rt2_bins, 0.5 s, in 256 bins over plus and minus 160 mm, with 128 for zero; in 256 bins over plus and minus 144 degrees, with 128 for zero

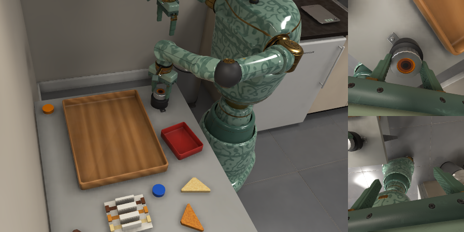R 365 -190 1099, 0 0 -100, 0 -100 0, 110. L 473 22 923, 0 0 -100, 48 -88 0, 58. Base. Camera 1042 997 1891, -40 -60 -70, -88 46 12

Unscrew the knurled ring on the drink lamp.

0 128 128 128 128 128 128 0 128 129 129 128 128 185 141 128 128 128
